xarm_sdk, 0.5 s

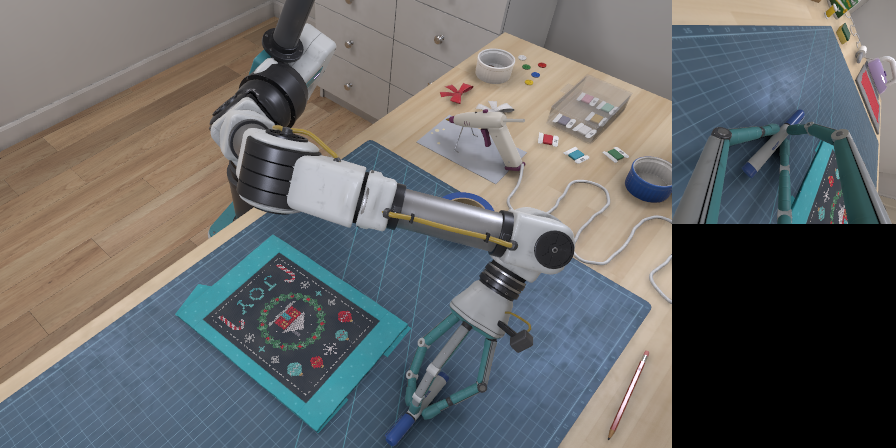R 653 -539 19, -21 -71 -67, -92 -8 38, 14, tips 0 -15 199, 10 6 198, -12 8 199. Base. Camera 706 -902 806, -30 59 -75, 89 46 0
arm.set_servo_cartesian([653.2, -538.9, 19.3, 150.4, -39.9, -64.9])
arm.set_gripper_position(68)
arm.move_thumb(0.0, -14.6, 199.0)
arm.move_index(9.5, 5.9, 198.1)
arm.move_middle(-12.0, 8.3, 199.3)
base.move(0.0, 0.0, 0.0)

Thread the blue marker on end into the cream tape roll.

arm.set_servo_cartesian([649.5, -512.6, 49.0, 157.6, -37.1, -72.5])
arm.set_gripper_position(0)
arm.move_thumb(0.0, -9.4, 197.5)
arm.move_index(7.6, 4.2, 197.7)
arm.move_middle(-6.0, 1.8, 197.4)
base.move(0.1, 0.0, 0.0)
